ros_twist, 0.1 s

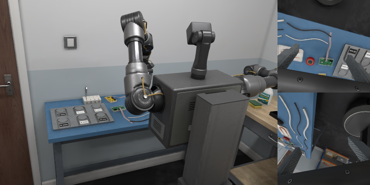R 376 -518 150, 20 61 -76, -81 -33 -48, 110. L 526 38 285, 0 0 -100, 0 100 0, 110. Base. Camera -722 644 810, 83 -40 -39, -40 -91 6

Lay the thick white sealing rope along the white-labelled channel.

right_twist: {linear: {x: 0.071, y: 0.093, z: -0.062}, angular: {x: -0.04, y: -0.87, z: 1.17}}
right_gripper: {position: 0.110}
left_twist: {linear: {x: 0.000, y: 0.000, z: 0.000}, angular: {x: 0.00, y: 0.00, z: 0.00}}
left_gripper: {position: 0.110}
cmd_vel: {linear: {x: 0.000, y: 0.000}, angular: {z: 0.00}}
